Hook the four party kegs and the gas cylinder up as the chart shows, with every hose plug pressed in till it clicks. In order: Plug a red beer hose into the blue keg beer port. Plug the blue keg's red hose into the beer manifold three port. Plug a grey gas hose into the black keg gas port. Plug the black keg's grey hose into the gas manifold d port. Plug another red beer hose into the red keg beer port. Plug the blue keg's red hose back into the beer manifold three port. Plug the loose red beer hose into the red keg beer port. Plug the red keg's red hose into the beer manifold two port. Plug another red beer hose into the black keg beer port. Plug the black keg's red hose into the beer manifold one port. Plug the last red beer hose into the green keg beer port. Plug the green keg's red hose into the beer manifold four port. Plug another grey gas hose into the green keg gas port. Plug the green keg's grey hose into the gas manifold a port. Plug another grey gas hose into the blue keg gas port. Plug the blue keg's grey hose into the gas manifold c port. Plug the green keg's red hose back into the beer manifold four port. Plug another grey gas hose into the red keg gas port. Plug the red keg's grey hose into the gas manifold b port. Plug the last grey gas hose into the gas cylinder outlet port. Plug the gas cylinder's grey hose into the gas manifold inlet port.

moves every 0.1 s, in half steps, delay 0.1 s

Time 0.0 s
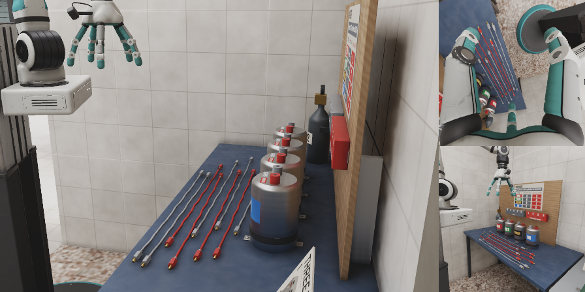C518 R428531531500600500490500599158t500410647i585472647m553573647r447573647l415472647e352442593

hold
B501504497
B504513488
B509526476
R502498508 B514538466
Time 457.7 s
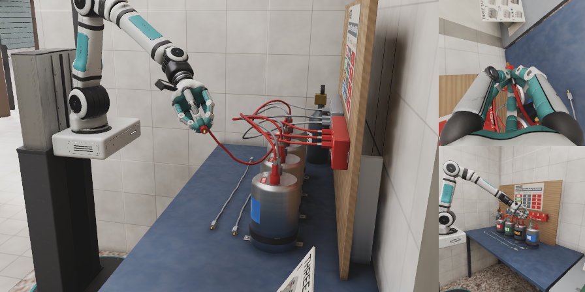C518 R495569519539555426522572565011t500489646i512496647m509511646r491512647l488496646e397491620

R621460496484442496500i483506488m488485488r513483487
R622474491486444499500
R621488489488444503500
R618498489488446503500
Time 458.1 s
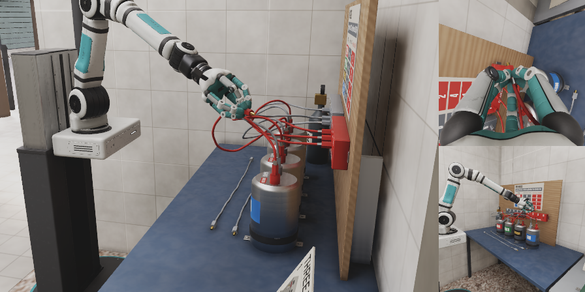C518 R522561519569546444496580560011t500489646i512496647m509511646r491512647l488496646e405494613

R615514486489448504500
R609532485488448507500
R595556484489452509500
R576578483492458510500
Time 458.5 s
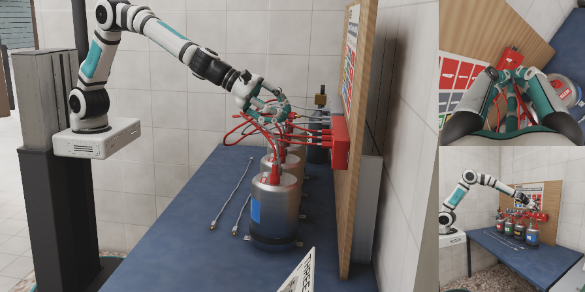C518 R548564518584546471469584546011t500489646i512496647m509511646r491512647l488496646e421504598

R555586486496466509500
R537580488500478507500
R523560491500488504500
R511536496499494503500t500512492i483506489m487485489l516505490
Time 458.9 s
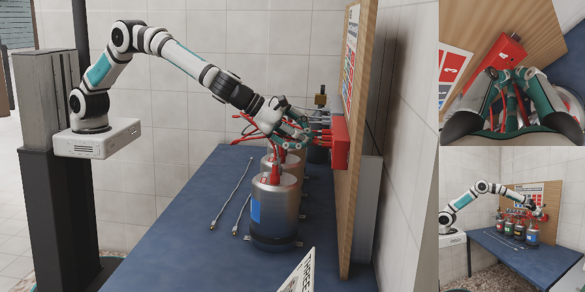C518 R562582516585552491453582533011t500489646i512496647m509511646r491511647l488496646e435520586

R503518498
hold
hold
R502502499
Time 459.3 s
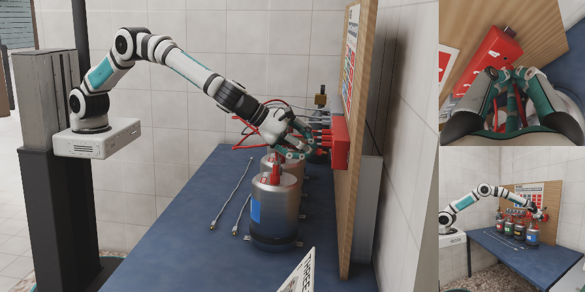C518 R563587515584554494450581531010t500489646i512496647m508511646r491511647l488496646e437524583

hold
hold
hold
R500500500499498494500
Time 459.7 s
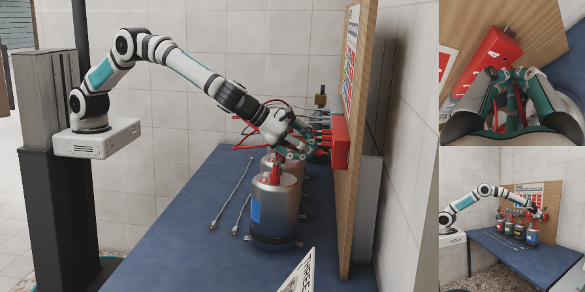C518 R564587515584554494450581531010t500489646i512496647m508511647r491511647l488496646e437524583

R503500498497498488500
R505502497498500489500
R507502496498500492500i483505490m487485488r514484487
R510502497
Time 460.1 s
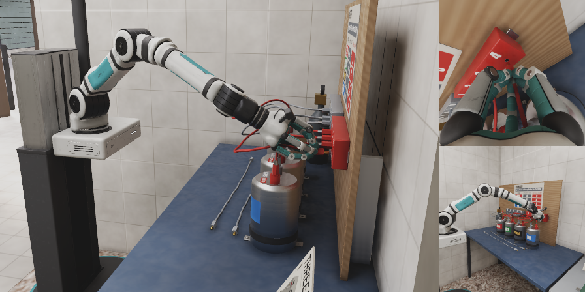C518 R565587515587550494454584530010t500489646i512496647m508511646r491511647l488496646e437525583

R511502496
R514500496501500497500i482506488m489485489r512484488l517506489
R515502498
R520500498
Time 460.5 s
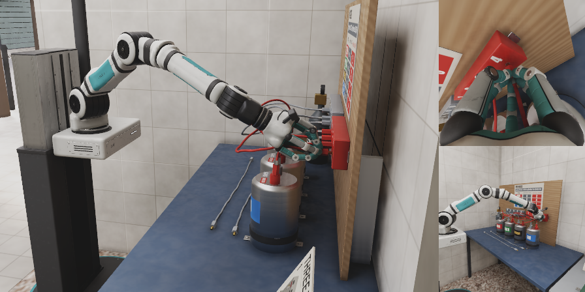C518 R567587514587549495455584530010t500489646i512496647m509511647r492511647l488496646e439527582

R525500495
R529502494
R531500493
R531500493
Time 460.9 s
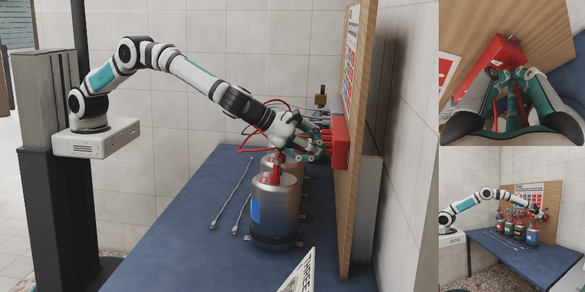C518 R569587513587549495454584530011t500490645i512497646m509512647r492513647l488497646e440531581

R527502495t500508496i485504491m490486491r510484491l514503492
R521502497t500503499i491502495m494491495r507489495l508501496
R514502501t500502499i492501496m495492496r506490496l507500497
R510502501
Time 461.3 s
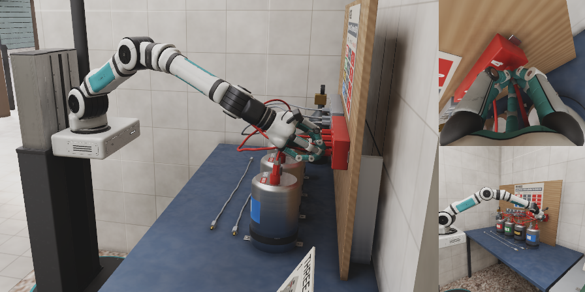C518 R569587513587549496454584529012t500490645i512497647m509513647r491513647l488498646e441531580

R507502500t500504498i491502495m494491495r506489494l508501496
Rt500505497i490503494m493490494r507489493l509502495
Rt500506497i488503493m492489493r508488493l510503494
Rt500507496i487504492r509487492l511503493
Rt500508496i486504492m491488492l513503493
Rt500509495i485504491m490487491r510485491l514504492
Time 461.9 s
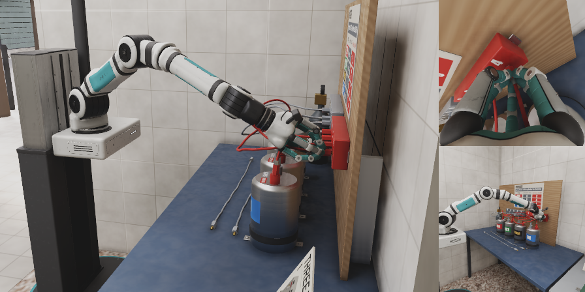C518 R569587514587549495454584529011t500489645i512497647m509512647r492513647l488497646e440530581

R505500501499504498500i484505490m489486490r511484490l515504491
R499500503499506498500t500510494i483505489m489485489r512484489l516504490
R499500503t500511494i482506488m488484489r512483488l517505489
R499500503502504499500
R509498499
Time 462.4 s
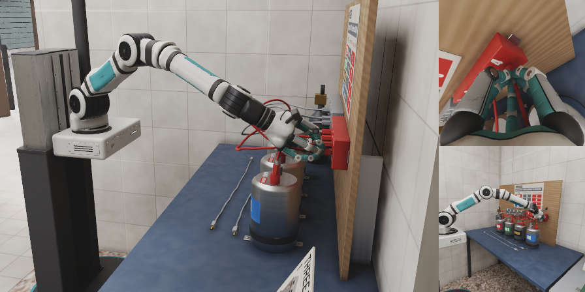C518 R569587514587549493455584530011t500489646i512496647m509511647r492512647l489497646e440528582

R520498498
R526500496
R532500495
R532500495
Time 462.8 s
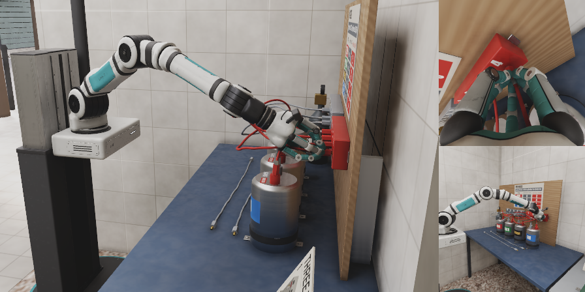C518 R569587513586550494454583531011t500490645i512497646m509512647r492513647l488498646e441530581

hold
R515500498
R507500500
R503500501
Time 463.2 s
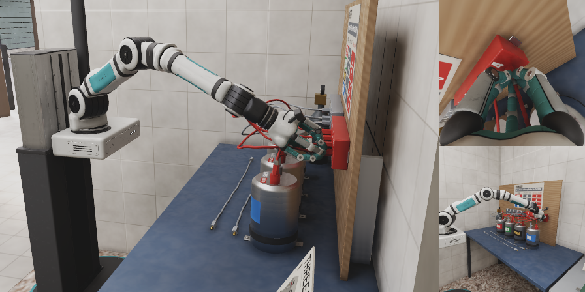C518 R570587513586550494454583531011t500491645i511498646m509513647r491513647l488498646e441531581

R501500502
R501500502
hold
hold
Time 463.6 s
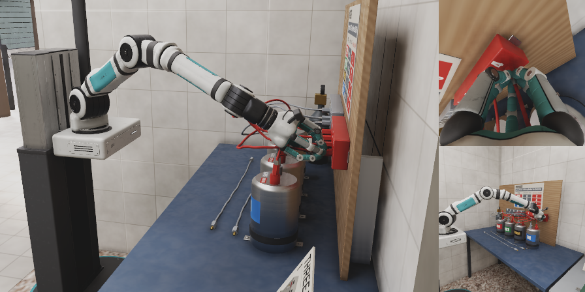C518 R570587514586550493454583531011t500490646i511497646m509512647r491513647l488497646e441529582

Rt500505497i491503495m494492495r507491495l509502495
Rt500501500i499500500m499500500r501500500l501500500
Rt500499500i501500500m500501500r500501500l499500500
hold
Rt500499499i501500499m500500499r500500499l499500499
Rt500499499m501500499r499500499l499499499
Rt500494500i505498499m503504499r497504499l496498499
Rt500488501i508497500m505507499r495507499l491496500
